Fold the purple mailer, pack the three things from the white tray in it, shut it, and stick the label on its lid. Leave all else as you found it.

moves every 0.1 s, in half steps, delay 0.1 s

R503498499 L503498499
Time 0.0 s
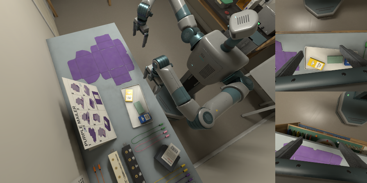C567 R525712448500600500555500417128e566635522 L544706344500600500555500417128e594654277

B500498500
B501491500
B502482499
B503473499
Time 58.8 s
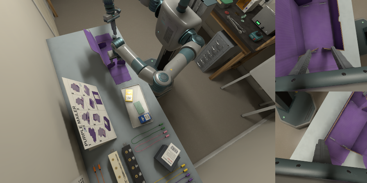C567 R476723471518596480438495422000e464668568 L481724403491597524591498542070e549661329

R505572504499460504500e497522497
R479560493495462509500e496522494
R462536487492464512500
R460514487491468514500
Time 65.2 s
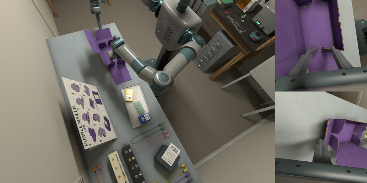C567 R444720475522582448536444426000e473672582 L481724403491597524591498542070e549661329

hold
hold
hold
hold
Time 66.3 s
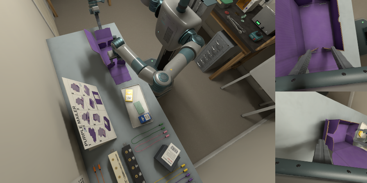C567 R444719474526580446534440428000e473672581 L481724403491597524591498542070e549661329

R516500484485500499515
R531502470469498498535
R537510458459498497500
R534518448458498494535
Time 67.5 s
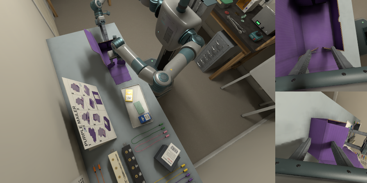C567 R457724451529566431532425442071e468676575 L480724403491597524591498542070e549661329

R509504480534502511500 L506532494
R504510487536502512500
R503512491536500512500
R503512492535500514500
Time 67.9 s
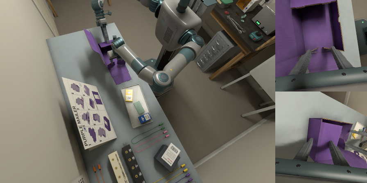C567 R459724448524581446536441428057e462672565 L480724403491597524591498542070e549661329

R503514492535500514500
R502516494535502514500
R501522496535502514500
R498528499537502516494
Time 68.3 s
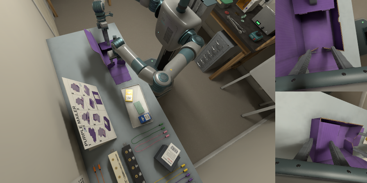C567 R459727447517592464540460417057e456667554 L480724403491596525591498542070e549661329

R496536505538500519500
R495538509540500520487 L506532494496500494496
R494542513538500519500e480482422
R494542511536500518490e482484420 L506530496498500493496
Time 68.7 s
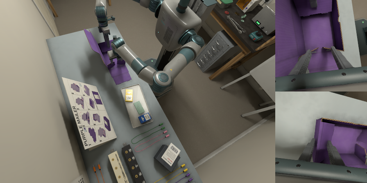C567 R459732448507599486542484411040e452664540 L480725403491597524591498542064e549661329

R494528513525500513500
R494516511513500506490
R494506513
R494504511502500501490
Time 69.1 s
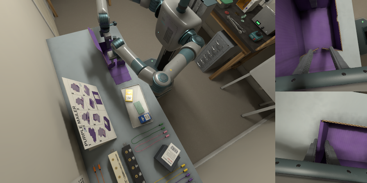C567 R458737449500600499543499410025e450662535 L481725403491597524591498542058e549661329

R494504511502500501490
R495506509500500500490
R496506507496500499490
R496506507492500497491
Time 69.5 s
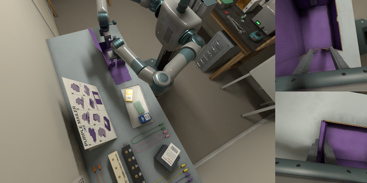C567 R458736450501600497543496410016e451663537 L481725403492597524591497542058e548661329

R498506506496500499493
R499508502502500501494
R499506502508500503494
R499506502509500505497
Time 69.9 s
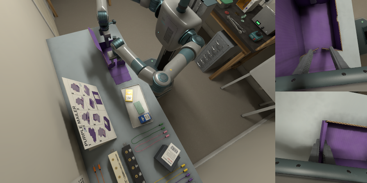C567 R457736451502600496543495410011e451663537 L481725403492597524591497542058e548661329

hold
R500508500504500501500
R500516500
R500526500
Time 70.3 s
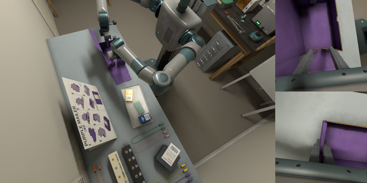C567 R457736451500600499543500410010e451662535 L481725403492597524591497542058e548661329

R500536500
R500542500
R502536501
R502530501
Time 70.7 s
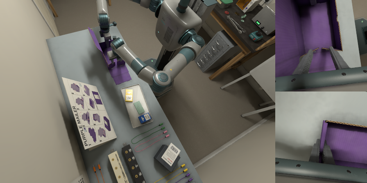C567 R457740451499600500543500410009e450664535 L481725403492597524591497542058e548661329

R502524501
hold
R502518501
hold
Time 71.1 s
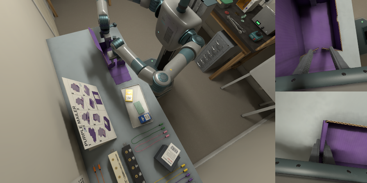C567 R457741451499600500543500410010e450665535 L481725403492597524591497542058e548661329

hold
L504514493498498499500
L504502487499498502500
L506490483501498504500
L504478480499500504491
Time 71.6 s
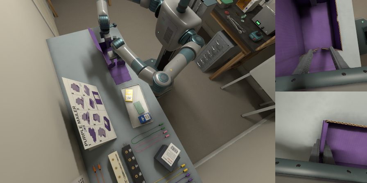C567 R457742451499600500543500410009e450665535 L481725402491597524591498542059e550661327

L508466475491510501500
L513462466484520499460
L516474465482530498460
L513488468483536501479
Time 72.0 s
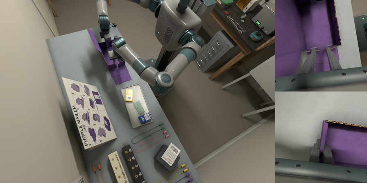C567 R457742451499600500543500410009e450665535 L482719397491598519593502536009e552656327

L511498474487542502500
L508502475488542504500e503496499
L510504476488542504500e505494497
L510504476489542503500
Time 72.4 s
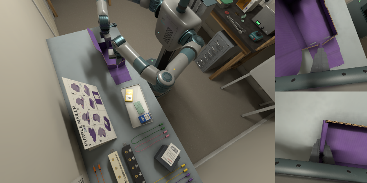C567 R457742451499600500543500410009e450665535 L484719392493599513599505511000e552655327

L511504474491544503500
L511506472491544503500
L515508469491544503500
L515510469491544501500
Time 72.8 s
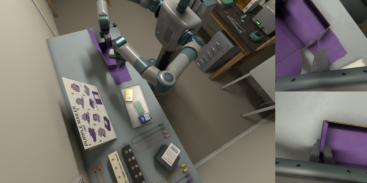C567 R457742451499600500543500410009e450665535 L486720387494599508598507483000e554655325

L517510468494544500500
L518512466494544500500
L521514463496542501500
L521516463496544499500
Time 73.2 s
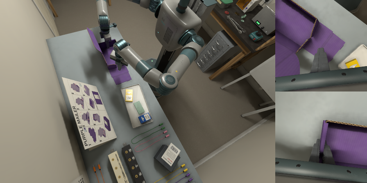C567 R457742451499600500543500410009e450665535 L489722381495600506590507456000e557658322

L522518461496544499500
L522518461494544498500
L523518461494544498500
L522516461494544498500
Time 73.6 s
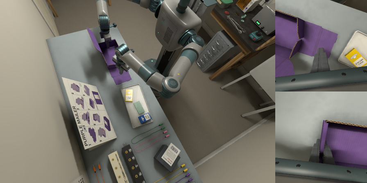C567 R457742451499600500543500410009e450665535 L492725374497600504574505433000e562660319

L522516461496544499500e527506484
L522518459496542499500
L523520461497544497500
L523526461497542497500
